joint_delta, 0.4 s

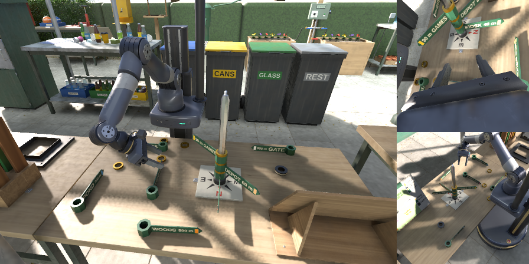R joints 7 61 59 36 92 55, 557 75 208, -36 64 -68, 92 36 -14, 62. Torso joints 439. Base. Camera 1164 308 729, -84 -11 -54, -13 99 0

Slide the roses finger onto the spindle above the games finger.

R543580450495499422500 B500500500
